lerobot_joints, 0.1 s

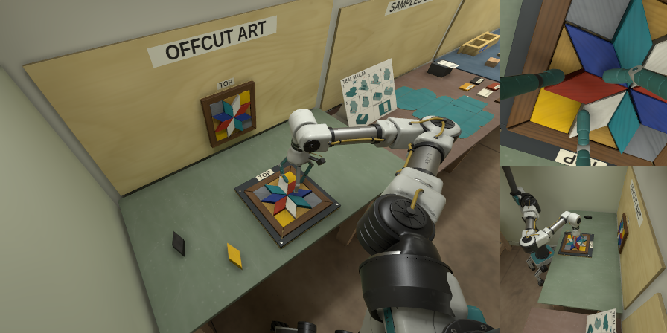R joints 100 123 -96 140 87 -93 -20, 225 -537 55, 0 0 -100, 79 61 0, 50, tips 0 -31 199, 26 16 199, -29 16 200. Torso joints 321. Base. Camera 245 65 788, 17 -66 -73, -98 -20 -5
{"j1.pos": 99.8, "j2.pos": 122.9, "j3.pos": -95.9, "j4.pos": 140.1, "j5.pos": 86.9, "j6.pos": -92.6, "j7.pos": -20.5, "grip.pos": 28, "thumb_x.pos": 0.0, "thumb_y.pos": -30.6, "thumb_z.pos": 199.1, "index_x.pos": 26.0, "index_y.pos": 15.5, "index_z.pos": 199.4, "middle_x.pos": -28.6, "middle_y.pos": 16.3, "middle_z.pos": 199.8, "t1.pos": 321.2, "forward.pos": 0.0, "left.pos": 0.0, "turn_left.pos": 0.0}

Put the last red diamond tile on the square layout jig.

{"j1.pos": 100.3, "j2.pos": 122.8, "j3.pos": -95.4, "j4.pos": 140.2, "j5.pos": 87.5, "j6.pos": -93.4, "j7.pos": -20.4, "grip.pos": 29, "thumb_x.pos": 0.0, "thumb_y.pos": -31.8, "thumb_z.pos": 199.1, "index_x.pos": 27.2, "index_y.pos": 16.2, "index_z.pos": 199.3, "middle_x.pos": -28.4, "middle_y.pos": 16.3, "middle_z.pos": 199.8, "t1.pos": 320.8, "forward.pos": -0.1, "left.pos": -0.2, "turn_left.pos": 0.0}
